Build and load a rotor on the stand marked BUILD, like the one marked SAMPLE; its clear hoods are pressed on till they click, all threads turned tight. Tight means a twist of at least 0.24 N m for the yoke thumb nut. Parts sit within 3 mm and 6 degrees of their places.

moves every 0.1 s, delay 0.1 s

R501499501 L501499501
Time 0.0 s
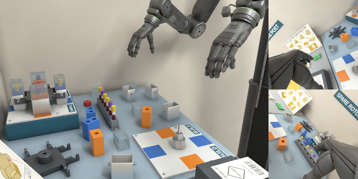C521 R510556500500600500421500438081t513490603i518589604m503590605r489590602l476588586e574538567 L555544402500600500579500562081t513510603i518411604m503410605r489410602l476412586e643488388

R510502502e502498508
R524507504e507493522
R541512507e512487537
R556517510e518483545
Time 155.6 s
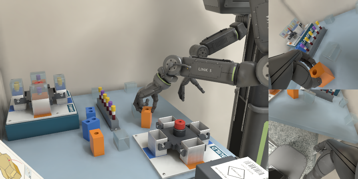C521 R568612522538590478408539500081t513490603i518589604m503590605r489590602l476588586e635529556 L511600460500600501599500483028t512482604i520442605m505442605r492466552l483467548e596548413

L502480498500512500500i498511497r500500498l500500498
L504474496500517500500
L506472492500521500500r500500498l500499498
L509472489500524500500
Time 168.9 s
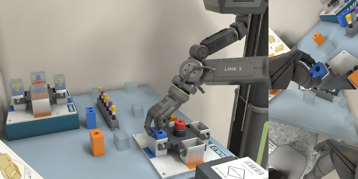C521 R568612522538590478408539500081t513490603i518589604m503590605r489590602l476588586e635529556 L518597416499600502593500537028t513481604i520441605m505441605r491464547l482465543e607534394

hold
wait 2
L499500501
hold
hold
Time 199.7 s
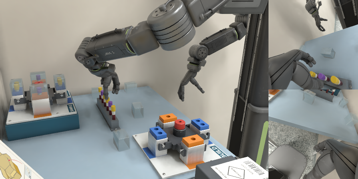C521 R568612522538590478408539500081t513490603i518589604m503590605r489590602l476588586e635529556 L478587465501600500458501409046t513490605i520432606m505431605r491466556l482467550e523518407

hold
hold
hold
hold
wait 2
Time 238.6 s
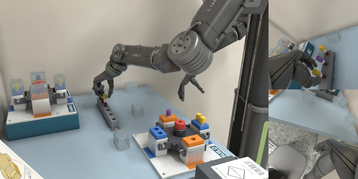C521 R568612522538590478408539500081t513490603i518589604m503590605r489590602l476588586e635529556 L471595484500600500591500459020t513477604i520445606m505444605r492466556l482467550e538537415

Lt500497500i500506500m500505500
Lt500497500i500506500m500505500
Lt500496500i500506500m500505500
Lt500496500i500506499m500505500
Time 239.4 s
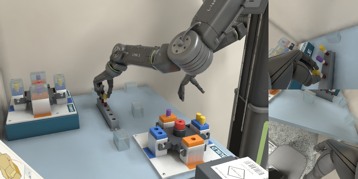C521 R568612522538590478408539500081t513490603i518589604m503590605r489590602l476588586e635529556 L471595484500600500591500459010t512474605i520453606m505451605r492466555l482467549e538537415

L501497500t501488497m500504498r500500497
L501486500i498506498m500506498l501500498
L502473498t502489497i498507498r500500498l500500498
L508463489500496500500r500500498e499492481
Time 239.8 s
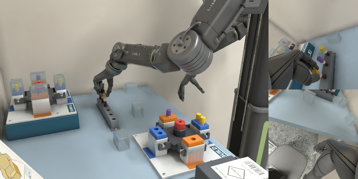C521 R568612522538590478408539500081t513490603i518589604m503590605r489590602l476588586e635529556 L471591484500600500591500459009t512473605i520453606m506451605r492466552l483467547e537537414

L515461478499491500500
L526468463499487500500t502487496m499506497r500500498l500499498
L534477451500484500500t503485495i498508497m499507497r500500498
L540485443500482500500r500500498
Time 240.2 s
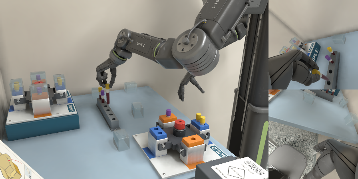C521 R568612522539590478408540500081t513490603i518589604m503590605r489590602l476588586e635529556 L477580474500600500595500470008t512473604i520453606m505451605r492466550l482466545e542535404

L542488440500481500500r500499498l500499498
L542490439500481500500t502485495
L542491439499482499500e541478453
L542491439499482499500e540471454
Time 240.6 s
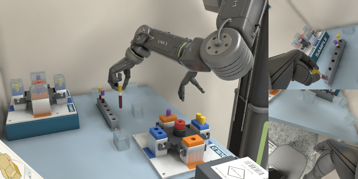C521 R568612522538590478408539500081t513490603i518589604m503590605r489590602l476588586e635529556 L491577454499600501600501491008t513473604i520453606m505451605r492465548l482465543e556531388

L542491439499482499500r500499499e539465455
L542491440500481500500e538459457
L542491440500481500500
L542492440499481499500
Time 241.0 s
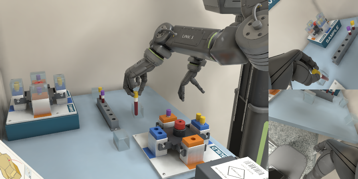C521 R568612522538590478408539500081t513490603i518589604m503590605r489590602l476588586e635529556 L505574434499600501599500512008t513473604i520453606m505451605r492464547l482465543e569518373

L540493442499482499500
L535499450499484499500
L528504460499487500500
L518508474500491500500
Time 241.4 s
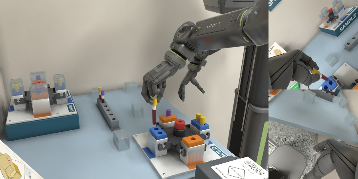C521 R568612522538590478408539500081t513490603i518589604m503590605r489590602l476588586e635529556 L517573416500600500595500531008t513473604i520453606m505451605r492464547l482465543e576500364

L510509486500494500500
L504507494
L502504498499499499500
hold
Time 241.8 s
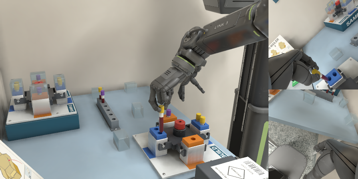C521 R568612522538590478408539500081t513490603i518589604m503590605r489590602l476588586e635529556 L519575412500600501594500535008t513473604i520453606m505451605r492464547l482465543e577497363

hold
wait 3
L499500502
hold
hold
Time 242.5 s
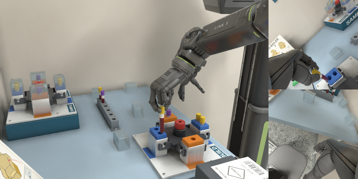C521 R568612522538590478408539500081t513490603i518589604m503590605r489590602l476588586e635529556 L519576412500600500594500535008t513473604i520453606m505451605r492464547l482465543e577498363

hold
L500498502502500502500
L500498503503500504500
L500498503503500504500
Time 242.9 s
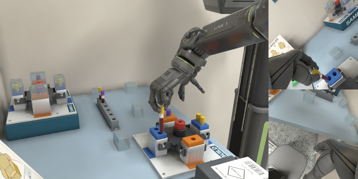C521 R568612522538590478408539500081t513490603i518589604m503590605r489590602l476588586e635529556 L519575413499600501594500535008t513473604i520453606m505451605r492464547l482465543e577497363

L500499502503500504500
hold
hold
hold
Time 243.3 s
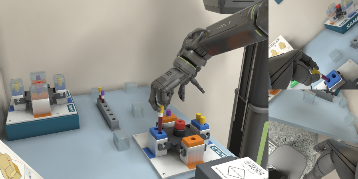C521 R568612522538590478408539500081t513490603i518589604m503590605r489590602l476588586e635529556 L519575413495600504594503535008t513473604i520453606m505451605r492464547l482465543e578496363

hold
L500500501
L501501501
L501502501
L500503501
L500505501
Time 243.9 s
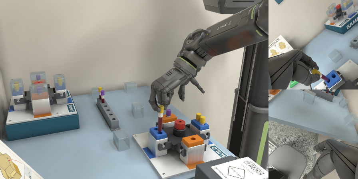C521 R568612522538590478408539500081t513490603i518589604m503590605r489590602l476588586e635529556 L519576413495600504594503535008t513473604i520453606m505451605r492464547l482465543e578497363

L500508501
L500513501
L500517501
L500521501
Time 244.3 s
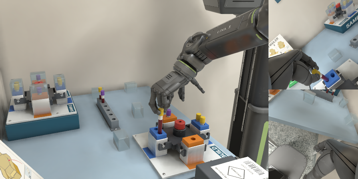C521 R568612522538590478408539500081t513490603i518589604m503590605r489590602l476588586e635529556 L519579413495600504594503535008t513473604i520453606m505451605r492464547l482465543e579500364

L500523501
L500523501
L500523500
L500519500t501485495i498509496m500506497
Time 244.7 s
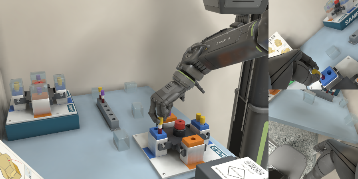C521 R568612522538590478408539500081t513490603i518589604m503590605r489590602l476588586e635529556 L519587413495600504594503535008t513473604i520453606m505451605r492464547l482465543e580506366

L500514501
hold
L500503501
hold
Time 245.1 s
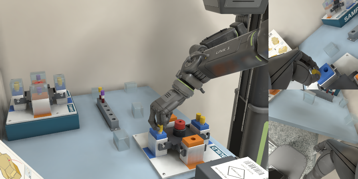C521 R568612522538590478408539500081t513490603i518589604m503590605r489590602l476588586e635529556 L519591413495600504594503535008t512473604i520453605m505451605r492464547l482465543e581509367

hold
Lt501489497i499506498m500505498
L500499501t500496499i500502499m500502499
L500498501t500501500i500499500m500499500
L500496501t500501500m500499500
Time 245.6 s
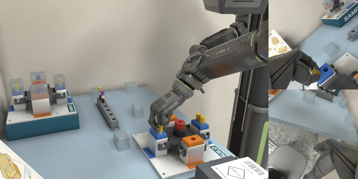C521 R568612522538590478408539500081t513490603i518589604m503590605r489590602l476588586e635529556 L519591413495600504594503535010t512474605i520452606m505450605r492464547l482465543e581509367

L498486504500501500500t500502500i499498500m500498500
L494476510499503500500t500502500i500498500m500498500
L484475526499507500500t500505500i500493500m500494500r500500501l500500501
L474480542499511499500t501509500i500488500m500490500r500502503l501502502e484525513
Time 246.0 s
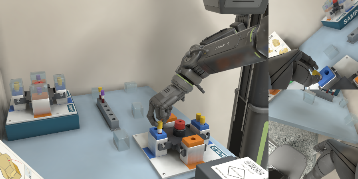C521 R568612522538590478408539500081t513490603i518589604m503590605r489590602l476588586e635529556 L517585416495600504595503532016t512477605i520449606m505447605r492464547l482465543e579508367

L467489555499514499500t501506500r500501505l500502504e478541523
L463494561499515499500r500501503l500501503
L462498563499516500500r500500502l500500502
L462499563499516500500r500500502l500500501
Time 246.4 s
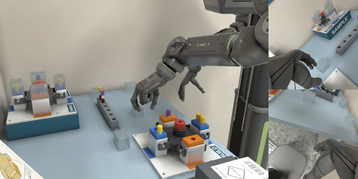C521 R568612522538590478408539500081t513490603i518589604m503590605r489590602l476588586e635529556 L505583435497600503599502517032t512483605i520439606m505439605r492466552l482467547e571522376

L462499563499515500500l500500501
L462499563499515500500l500500501
L462499564500515499500r500500502l500500501e456524546
L462499564500515499500l501500503e455518546
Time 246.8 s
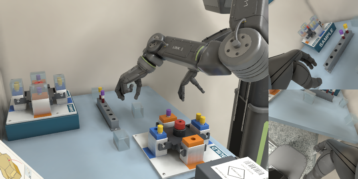C521 R568612522538590478408539500081t513490603i518589604m503590605r489590602l476588586e635529556 L493583455498600502600502499032t512483605i520439606m505439605r492466554l482467548e558534391

L462499563500515500500e455512547
L462499562499515500500
L462499562499515500500
L463500562499515500500
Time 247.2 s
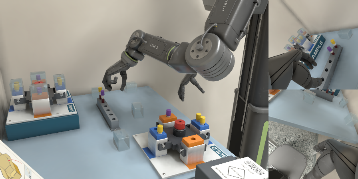C521 R568612522538590478408539500081t513490603i518589604m503590605r489590602l476588586e635529556 L480583476499600501598501482032t512483605i520439606m505439605r492466555l483467550e543537407

L463501562500515500500
L465502560500515500500
L469506551500513500500
L476510539500510500500
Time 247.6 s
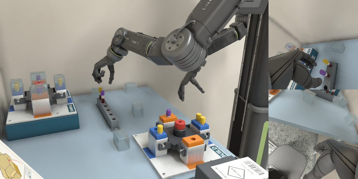C521 R568612522538590478408539500081t513490603i518589604m503590605r489590602l476588586e635529556 L468583496500600500594500465032t513483605i520439606m505439605r492466555l483467550e532535425

L485513524500507500500
L493512512
L498508504
L500504501501501501500
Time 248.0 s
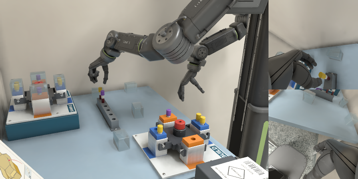C521 R568612522538590478408539500081t513490603i518589604m503590605r489590602l476588586e635529556 L464587503501600499591499459032t512483605i520439606m505439605r492466555l483467550e529534433

hold
hold
L501500499500500500500
hold
L501502499t500496500i500502500m500501500
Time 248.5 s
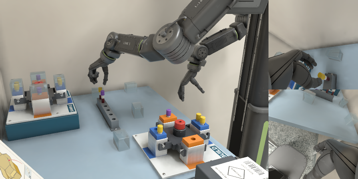C521 R568612522538590478408539500081t513490603i518589604m503590605r489590602l476588586e635529556 L463588503500600500591500459032t512483605i520439606m505439605r492466555l483467550e529534433

L501508498t501491499i500505499m500504499r500500499l500500499
L501513498t500497500i500502500m500502500r499500500
L501516498t500501500l499500500
L501515498r500500501
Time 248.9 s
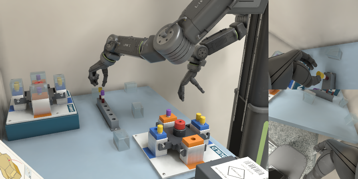C521 R568612522538590478408539500081t513490603i518589604m503590605r489590602l476588586e635529556 L463591502500600500591500459025t513478604i520441605m505441605r491466555l482467550e530535433

L501512499i500499500
L501507499l501500500
Lt500501500
L501501500
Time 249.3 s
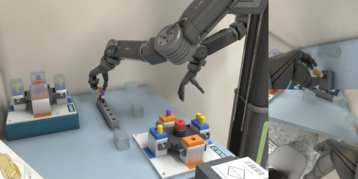C521 R568612522538590478408539500081t513490603i518589604m503590605r489590602l476588586e635529556 L463595502500600500591500459027t513480605i520440605m505441605r492466555l482467550e530535434

hold
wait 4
L502499498
hold
hold
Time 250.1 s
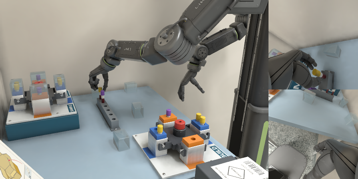C521 R568612522538590478408539500081t513490603i518589604m503590605r489590602l476588586e635529556 L464595502500600500591500459028t513481605i520440605m505441605r492466555l482467550e530536434

hold
hold
L501499500t500495500i500506500m500505500
hold
Lt500495500i500506500m500505500
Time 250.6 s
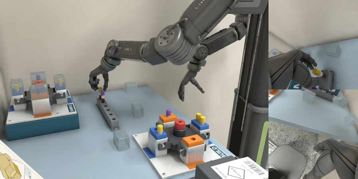C521 R568612522538590478408539500081t513490603i518589604m503590605r489590602l476588586e635529556 L464595502500600500591500459023t513479605i520443606m505443605r492466555l482467550e530536434

Lt500496500i500506500m500505500
Lt500496500i500506500m500505500
Lt500496500i500506500m500505500
Lt500499500i500503500m500505500
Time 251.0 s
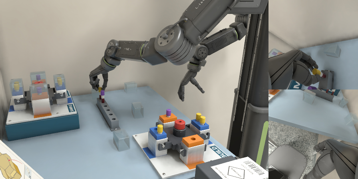C521 R568612522538590478408539500081t513490603i518589604m503590605r489590602l476588586e635529556 L464595502500600500591500459012t513474605i520450606m505449605r492466555l482467550e530536434

Lt500500499i500501500m500505500
Lt500495499i499504499m500501499
Lt501488497i499506498m500502498r500500498l500500499
Lt501486496i499507497m500503497l500500498
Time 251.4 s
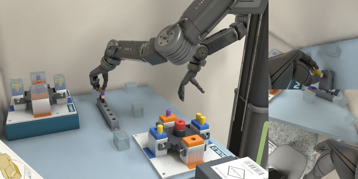C521 R568612522538590478408539500081t513490603i518589604m503590605r489590602l476588586e635529556 L464595502500600500591500459010t512475605i520452606m505452606r492466555l482467550e530536434

Lr500500497
L501492499m500505498l501500498e496496496
L501479499i498507498m500506498r500500498l501500498
L502464498500499500500t502488497r500500498
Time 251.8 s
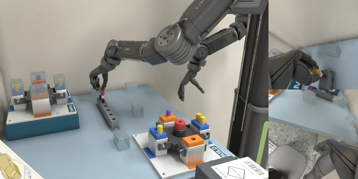C521 R568612522538590478408539500081t513490603i518589604m503590605r489590602l476588586e635529556 L464594502500600500591500459009t512473604i521452606m505451605r492466552l483467548e530535433

L504453495500497500500i498508497r500500498l500500498
L509447487500494500500t503487496m499507497r500500498l500500498
L516446475500492500500t503485495i498509497r500500498
L524453463500491500500t503484494r500500498l500500498
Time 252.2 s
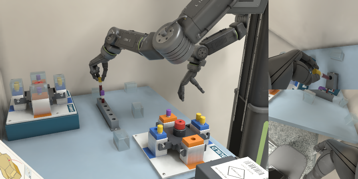C521 R568612522539590478408539500081t513490603i518589604m503590605r489590602l476588586e635529556 L465579500500600500593500463008t512473605i521452606m505452605r492466550l483467545e529533426

L531463452500491500500e514498451
L536474444500490499500t502485495r499499498l500499499
L539484440500490499500i497510496
L540492439499490499500
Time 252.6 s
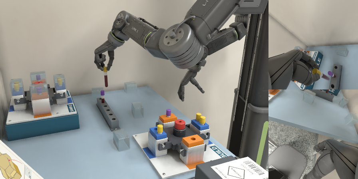C521 R568612522538590478408539500081t513490603i518589604m503590605r489590602l476588586e635529556 L475567484500600501596501473008t513472604i521452606m505452605r492466548l482466544e535533409

L540498439499490499500
L540502439499490499500
L540504438499491500500t503485495r500499499l500499499
L540505438499491500500e545475446
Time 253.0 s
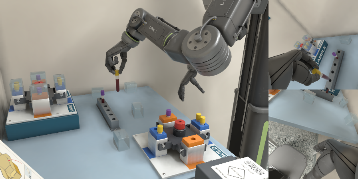C521 R568612522538590478408539500081t513490603i518589604m503590605r489590602l476588586e635529556 L488566464500600500599500484008t512472604i521452606m505452605r491465547l482466543e549530392

L540506439500490500500e545467447
L540506439500490499500
L540506439500490499500
L539506440499491499500
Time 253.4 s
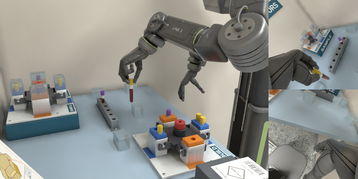C521 R568612522538590478408539500081t513490603i518589604m503590605r489590602l476588586e635529556 L501568444500600501600500495008t512472604i521452606m505452605r491465547l482465543e564518374

L539507441499491499500
L535509447499491499500
L528513456500492500500
L520515470500494500500
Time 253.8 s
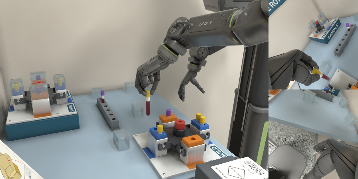C521 R568612522538590478408539500081t513490603i518589604m503590605r489590602l476588586e635529556 L513570424500600500600500506008t512472604i521452606m505452605r491465547l482465543e574499364

L511514483
L506510493
L502506498
hold
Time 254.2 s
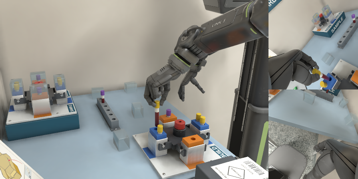C521 R568612522538590478408539500081t513490603i518589604m503590605r489590602l476588586e635529556 L517575418500600500600500510008t512472604i521452606m505452605r491465547l482465543e576496363

hold
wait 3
L499499501
L499499502
hold
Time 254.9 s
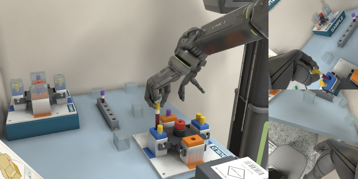C521 R568612522538590478408539500081t513490603i518589604m503590605r489590602l476588586e635529556 L517575418500600500600500510008t512472604i521452606m505452605r491465547l482465543e576497363

hold
Lt504485495i497510496m500507496r500499500
hold
hold
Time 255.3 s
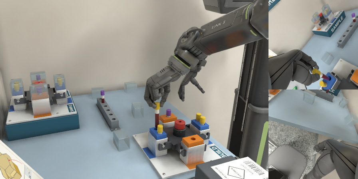C521 R568612522538590478408539500081t513490603i518589604m503590605r489590602l476588586e635529556 L517575418500600500600500510008t513473604i520452606m505452605r492464547l482465543e576497363

L500500501500499501500
L501501502500499503500
L501501502500500503500
L501501502500500503500
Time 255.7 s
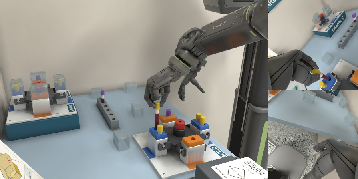C521 R568612522538590478408539500081t513490603i518589604m503590605r489590602l476588586e635529556 L517576419498600500599502510008t514473604i520452606m505452605r492464547l482465543e576497363

L500501501
L500502501
L500505501
L500508501
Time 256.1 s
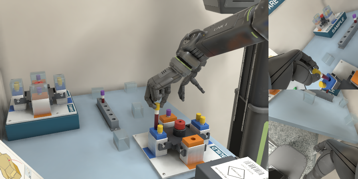C521 R568612522538590478408539500081t513490603i518589604m503590605r489590602l476588586e635529556 L517576419496600501599504510008t514473604i520452606m505452605r492464547l482465543e576498363

L500513501
L500517501t501484495m500506498
L501521500
L501523500
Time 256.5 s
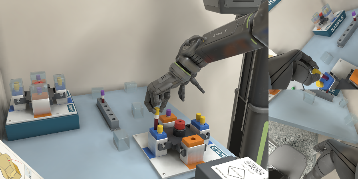C521 R568612522538590478408539500081t513490603i518589604m503590605r489590602l476588586e635529556 L517582419496600501599504510008t513473605i520452606m506452605r492464547l482465543e577502365

L500523501
L500523501
L500519501
L500514501
